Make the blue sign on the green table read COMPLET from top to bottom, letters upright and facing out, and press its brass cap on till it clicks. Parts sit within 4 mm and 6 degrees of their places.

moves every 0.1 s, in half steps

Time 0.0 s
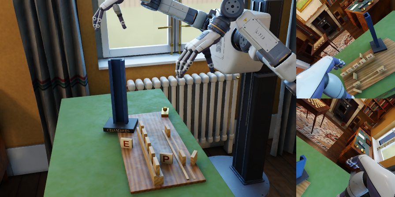C523 R457547564500600500402500479096t515488623i521606624m504606625r487607622l472604602e503526646 L536571480500600500598500521096t515512623i521394624m504394625r487393622l472396602e616577457

hold
hold
Li501500500r500511501l500502501
Li502500500m501500500r500542494l502524507
Li502500500m502500500r502563467l506554496
Lr503549448l507560468
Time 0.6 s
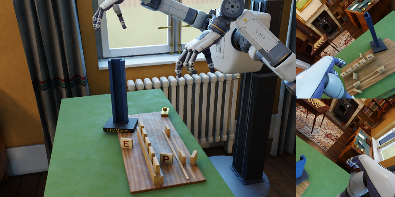C523 R457547564500600500402500479096t515488623i521606624m504606625r487607622l472604602e503526645 L536571480500600500598500521096t515512623i523395624m505394625r489451601l476440605e616577457

Ll505537455
Ll501510466
hold
Lt500499500i500501500m500501500r500499495l500499494
Lt500488501i500515501m500512500
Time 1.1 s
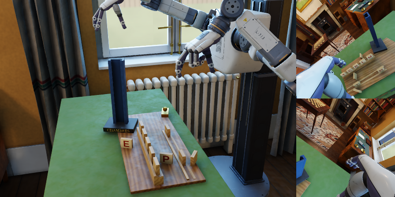C523 R457547564500600500402500479096t515488623i521606624m504606625r487607622l472604602e503526646 L536571480500600500598500521096t515511623i523396625m506395625r490460568l478462561e616577457

L500498500t500488501
Lt500486501i501512500m500512500
L500498500t500487500i501511500m500512500
Lt500487500i500512500m500512500
Lt500487500i500512500m500512500
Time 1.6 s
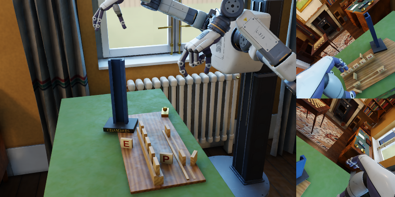C523 R457547564500600500402500479096t515488623i521606624m504606625r487607622l472604602e503526646 L536571480500600500598500521056t515489624i524420625m506416625r490459566l479461560e616577457

Lt500489500i500512500m501512500
Lt500490500i500511500m501512500
Lt500491500i500505500m500511500
L498500500t500497500i500504500m500505500
L494502499t500497500m500503500
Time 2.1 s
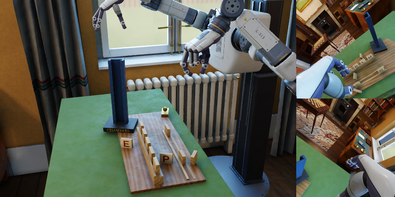C523 R457547564500600500402500479096t515488623i521606624m504606625r487607622l472604602e503526646 L535571480500600500598500521030t515476625i524432625m506432625r490459566l479461560e616576457

L490504497t500498499m500502499
L484506496502502500500t501491498i499505499m500505498r500500498l500499498e494502499
L475508494t500499500i499500500m499500500r500501500l500499500e490502497
L469510491502502502500i500499500m500499501e484500500
L465512489502502502500m500498501r500500501e486496499
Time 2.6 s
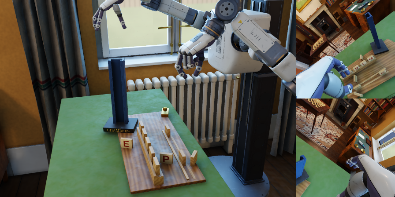C523 R457547564500600500402500479096t515488623i521606624m504606625r487607622l472604602e503526645 L530573479500600501598500520025t515473624i523433625m506433625r490460566l478460560e614576457

L460516486e484498500
L456520484500504502500e488496497
L452524482e484494498
L452528478e486494497
L449530475498500500500
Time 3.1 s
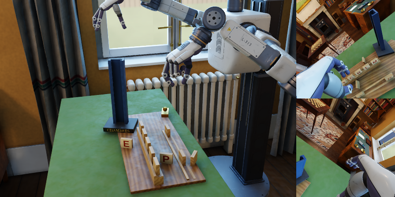C523 R457547564500600500402500479096t515488623i521606624m504606625r487607622l472604602e503526645 L519579474499600502598500518026t515474624i524433625m506433625r490460566l478460560e611574456

L449534471496500500500e484490498
L451536467494500501500e486488497
L452540462494500501500e488488497
L456542460492500499500e490484497
L460544456490498499500e490488499
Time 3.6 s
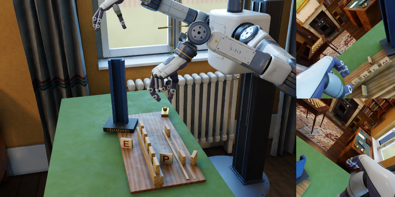C523 R457547564500600500402500479096t515488623i521606624m504606625r487607622l472604602e503526645 L507588465500600497598500517026t515474624i524433625m506433625r490460566l478460560e606572456

L465544453488498499500e492484499
L471546451488498499500e496486498
L477544448488498499500e498486498
L481542448488498499500e496486498
L485540449488498497500e496488498
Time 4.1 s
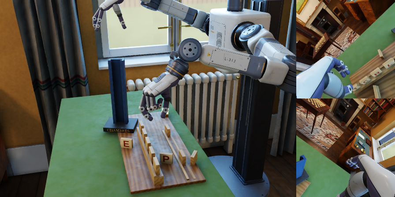C523 R457547564500600500402500479096t515488623i521606624m504606625r487607622l472604602e503526646 L501599453502599487598501519026t515474624i524433625m506433625r490460566l478460560e605568455

L489536451488498497500e498488498
L493534452488498497500e498488498
L498530454488498499500e504492500
L500526460490498499500e502490498
L501522466492500499500
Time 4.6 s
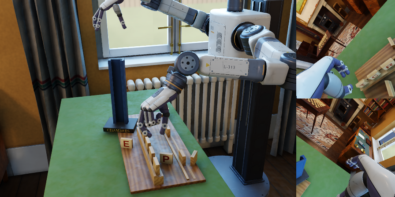C523 R457547564500600500402500479096t515488623i521606624m504606625r487607622l472604602e503526645 L500606442504598479598500520026t515474624i524433625m506433625r490460566l478460560e604566455

L501516472494500499500
L502512480494500499500
L501508488
hold
hold
L500500500
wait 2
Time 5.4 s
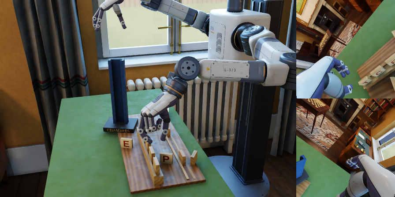C523 R457547564500600500402500479096t515488623i521606624m504606625r487607622l472604602e503526645 L500608438505597475598500520026t515474624i524433625m506433625r490460566l478460560e604566455

L500508500496500498500
L500518502490500497500
L499532506484500496500
L499542506478500496500
L497548506473500495500
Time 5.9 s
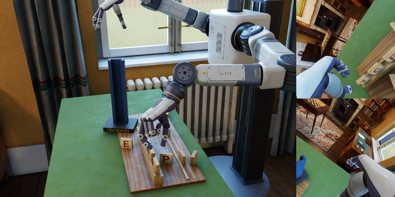C523 R457547564500600500402500479096t515488623i521606624m504606625r487607622l472604602e503526645 L500615438508593463598500520026t515474624i524433625m506433625r490460566l478460560e603567455

L496546504473500495500
L498540504480500496500e486506501
L500528504486500497500
L500514502
hold
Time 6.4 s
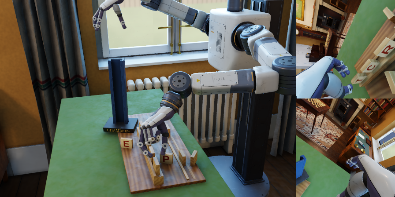C523 R457547564500600500402500479096t515488623i521606624m504606625r487607622l472604602e503526646 L500622438510587451598500520026t515474624i524433625m506433625r490460566l478460560e601569455

hold
hold
L500510500t500499500
L500522500498502500500t500493499i500503500m500503499r500500499l501500499
L500532498t500497500m500503500r499500500l501501500
L500534498t501492498i500504499m500504499r500500499l500500499
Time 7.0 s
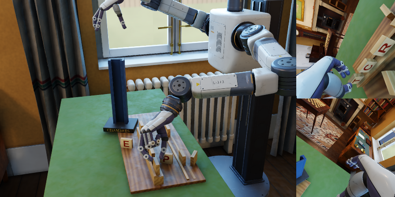C523 R457547564500600500402500479096t515488623i521606624m504606625r487607622l472604602e503526646 L500626438510586450598500520019t515470624i524436625m506435625r490460566l479461559e600570455

L500530500t500502500i500501500m500499500r500500501l500500501
L500524500t500502500m500500501
L500514500t499503501
Lt500501501
Lr500500499
Ll500500499
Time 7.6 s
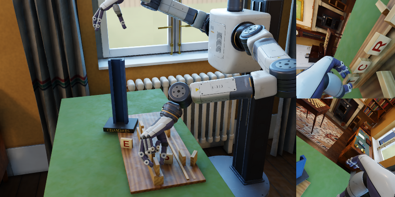C523 R457547564500600500402500479096t515488623i521606624m504606625r487607622l472604602e503526646 L500630438510586450598500520020t515471624i524436625m506436626r490460566l479461560e600571456

hold
L500500500t500495500i500505500m500506499
L500502500
Lt500495500i500505500m500506500
Lt500495500i500505500m500505500
Lt500500499i500505500m500499500
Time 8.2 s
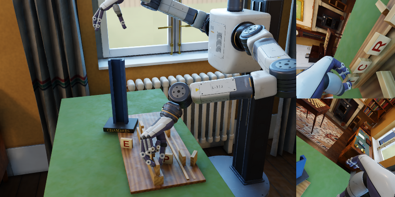C523 R457547564500600500402500479096t515488623i521606624m504606625r487607622l472604602e503526646 L500630438510586450598500520009t515466625i524442626m506442626r490460566l479461559e600571456

Lt500496499i500502499m500502499
L500494500t501488496i499503498m500505497r500499498l500500499
L500480500t502482494i498506497m499508496r500500497l501500497
L499460506500504500500t502482493i498508497m499508496r500500497
L494446519500512500500t502483494r500500497l501499497
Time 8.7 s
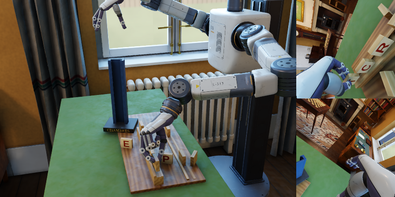C523 R457547564500600500402500479096t515488623i521606624m504606625r487607622l472604602e503526646 L500625439509586450598500518007t515464624i523442625m506443625r490460563l479461557e600570455

L488442537500522500500r500500497
L483446550500532500500t501484495r500500497l500500498
L480450560500538500500r500500497l500500498
L480452560502540500500
L480452560502540500500i498509497r500499498l500499498
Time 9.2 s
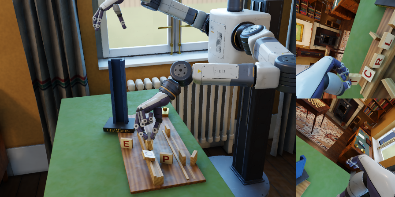C523 R457547564500600500402500479096t515488623i521606624m504606625r487607622l472604602e503526646 L495612452494586450599500489006t515463624i524442625m506444624r490460559l479460553e602568455

L480454560500540500500
L478454562500540500500
L478452564500540500500t501488496i499508497m500505498r499499499l500499498
L478452562500540500500t500491497m500504499
L478452560500540500500r500499499
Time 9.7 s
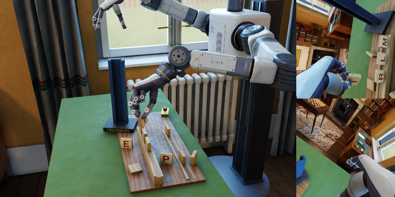C523 R457547564500600500402500479096t515488623i521606624m504606625r487607622l472604602e503526646 L489601467478586454590500457006t515464624i524442625m506443625r490458557l478458551e599566455

L478452560502540500500i499507497r500499499
L478452560502540500500t501490497e468492503
L478454560500540500500e466490503
L478454560500540500500
L478454560500540498500
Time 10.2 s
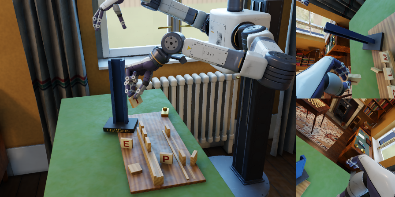C523 R457547564500600500402500479096t515488623i521606624m504606625r487607622l472604602e503526646 L483589482464586464571500430006t514464624i524443625m506443625r490458556l478458550e592565456

L478452560502540500500
L478452560500540500500
L477452558500540500500
L476452561500540500500
L475452559502540500500
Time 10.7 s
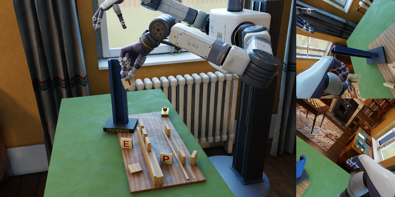C523 R457547564500600500402500479096t515488623i521606624m504606625r487607622l472604602e503526646 L477578497455586478543500410006t514464624i524443625m506443625r490458556l478458550e579564459

L476452561500540500500
L477452558500540500500
L478454560500540500500t503490497i498506498m500505498r500499500e436482528
L476452561500540500500e433478533
Re500500498 L475454559500540500500e433476539
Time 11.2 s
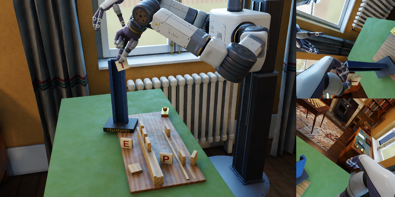C523 R457547564500600500402500479096t515488623i521606624m504606625r487607622l472604602e503526646 L471566512450586494511500401006t515464624i523442625m506444625r490457556l478458550e563561465

L475454559500538500500
L477460554500536500500
L480470546500530500500
L485488534500524500500
L492506521500514500500
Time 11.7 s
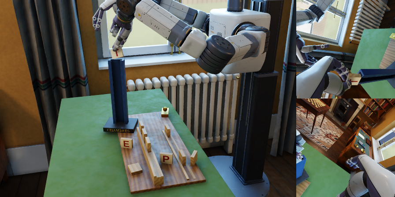C523 R457547564500600500402500479096t515488623i521606624m504606625r487607622l472604602e503526645 L466559524450586508485500401006t515464624i523442625m506444625r490457556l478458550e550557475

L497514510500508500500
L498512504
hold
hold
L500500500
hold
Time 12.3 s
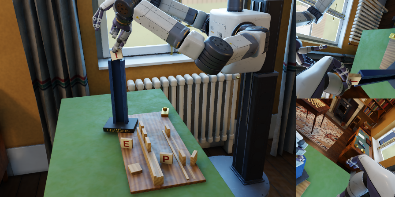C523 R457547564500600500402500479096t515488623i521606624m504606625r487607622l472604602e503526645 L466561525450586509482500402006t515464624i523442625m506444625r490457556l478458550e548558476

L502500498504500502500
L502498498509500505500
L502498498513500507500t501490497
L500498496513500509500
L500498496515500511500
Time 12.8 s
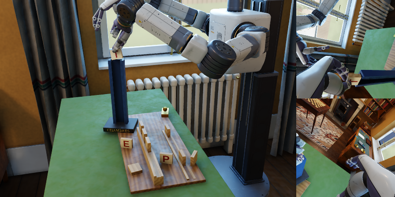C523 R457547564500600500402500479096t515488623i521606624m504606625r487607622l472604602e503526646 L466560525446583516482507402006t515464624i523442625m506444625r490457556l478458550e550560474

L500498498515502511500
L502498498517502510500
L502498498515502511500
L502498498515500511500
L500498498515500509500
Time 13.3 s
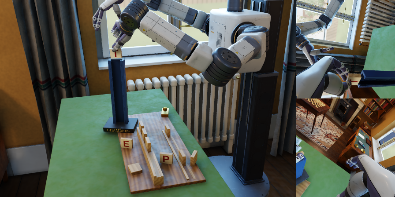C523 R457547564500600500402500479096t515488623i521606624m504606625r487607622l472604602e503526646 L466560525439575526480518404006t515464624i523442625m506444625r490457556l478458550e554566471

L500500496515500509500
L500500498513500507500e515510491
hold
L500500500502500502500
hold
hold
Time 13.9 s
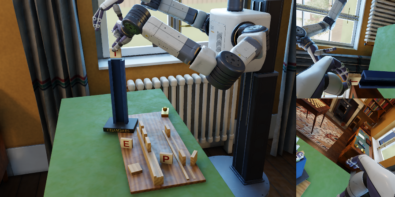C523 R457547564500600500402500479096t515488623i521606624m504606625r487607622l472604602e503526646 L466559525436570531479524405006t515464624i523442625m506444625r490457556l478458550e557568470

hold
L500502498502500502500
L500506498504502504500
L500512498504502504500
L500516500
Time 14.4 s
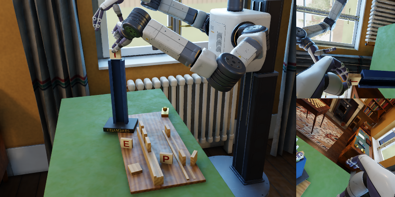C523 R457547564500600500402500479096t515488623i521606624m504606625r487607622l472604602e503526646 L465561524435568534478525406006t515464624i523442625m506444625r490457556l478458550e557570470

L500520500
L502522500
L502526500
L500528500
L498520500t500490497m500505497
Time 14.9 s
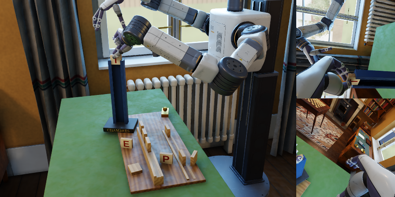C523 R457547564500600500402500479096t515488623i521606624m504606625r487607622l472604602e503526646 L466566524435568534478525406006t515464624i523442625m506444625r490457556l478458550e559573469

hold
hold
hold
Lt500495499i500503499m500502499
L500502500t501500500i500499500m500501500
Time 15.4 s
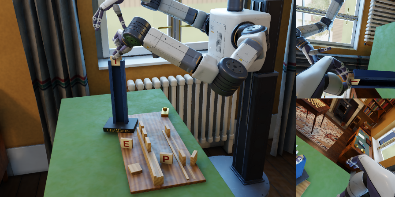C523 R457547564500600500402500479096t515488623i521606624m504606625r487607622l472604602e503526646 L465567524435568534478525406007t515464624i524442625m507444625r490457556l478458550e559574469

Lt500502500i500498500m500498500
Lt500504500i500496500m500496500
L502490498t500509500i500491500m500489500r500501502l500501501
L501480494i500493500m500491500r500500504l501502505
L504476478498500498500t500505500i500496500r500501504l500501504
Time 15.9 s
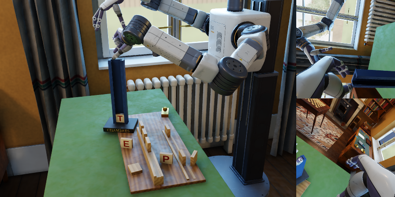C523 R457547564500600500402500479096t515488623i521606624m504606625r487607622l472604602e503526646 L466565523435568534478525406025t515473624i524433625m507434625r490457559l478460554e559573469

L507484463495502494500l501502504
L510490455493502493500r500503504l500501504
L510500455493502493500r500502505l501501504
L508516455493502491500l500500503
L507536451491502489500
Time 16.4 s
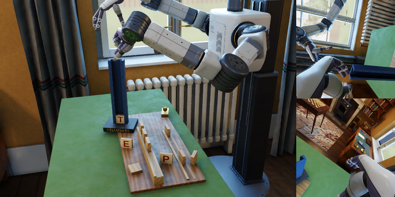C523 R457547564500600500402500479096t515488623i521606624m504606625r487607622l472604602e503526646 L468565513440574531478522405026t515474624i524433625m507433625r490460565l479461559e559570468

L509562447489502485500r500500501e509500493
L509580447486504483500e510506495
L509594449484504481500e504508498
L508598453484504481500
L506602457484504481500
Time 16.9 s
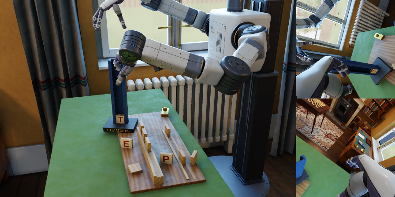C523 R457547564500600500402500479096t515488623i521606624m504606625r487607622l472604602e503526645 L471586500452585523478514404026t515474624i524433625m507433625r490460566l478461559e561572468

L506604461484504481500
L507604463484504483500
L507604463486504483500
L506604461486504483500e487514511
L505602463486504483500
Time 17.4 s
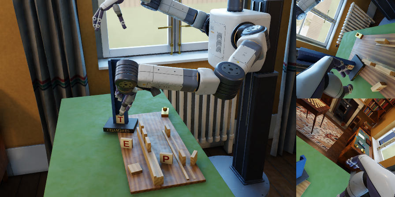C523 R457547564500600500402500479096t515488623i521606624m504606625r487607622l472604602e503526646 L473612490466593514475506403026t515474624i524433625m507433625r490460566l478461559e559577470

L505594467487504485500
L505584471487502485500
L504562478489502489500
L502542484493502493500
L501522492
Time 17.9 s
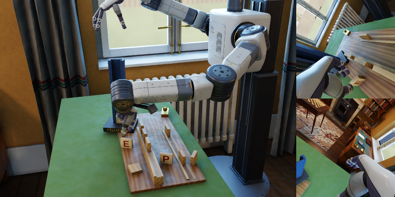C523 R457547564500600500402500479096t515488623i521606624m504606625r487607622l472604602e503526645 L474629484475597507473501404026t515474624i524433625m507433625r490460566l478461559e554580474

hold
hold
hold
L498510502498498500500t500497500i500501500
L498520502t501492498i500503499m500503499r500500499l501500499
L498530502t500497499i500501500m500501500r500499500l501500500
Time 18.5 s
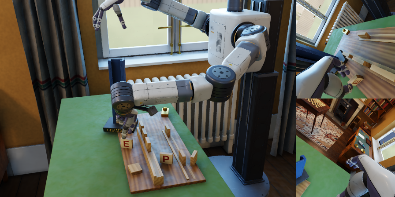C523 R457547564500600500402500479096t515488623i521606624m504606625r487607622l472604602e503526645 L474631485475597506474500403022t515471624i524434625m507434625r490460566l479461559e554581474

L498530500t500493498i499504499m500504499r500499499l500500499
L498528502t500501500i500499500m500499500r500500501l500500501
L500524502t500495499i500502499m499502499r500500499l500500499
L500516500t501490497i500505499m499505499r500500497l501500497
Lt501488497i499506499
